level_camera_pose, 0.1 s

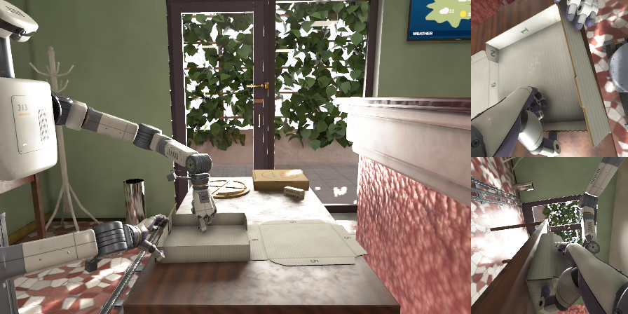R -215 423 872, 62 65 43, -29 -32 90, 96, tips 16 15 107, 24 131 110, 4 132 117, -13 125 112, -31 107 98. L -143 447 1097, -21 88 44, -40 -48 78, 30, tips 15 -15 107, 16 -76 107, 6 -44 74, -10 -40 66, -21 -39 60. Base. Camera 1282, 0 18 98, 100 1 0
R446606468562565543471468590096t500500500i500500500m500500500r500500500l500500500 L464612524479588544460452578030t500500500i500500500m500500500r500500500l500500500 B500500500

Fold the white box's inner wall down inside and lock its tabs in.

R448607468557574536482468593096t500502499i500501499m500503499r492500501l502499502 L464615524477585547462447576031t501498498i500491502r500500499
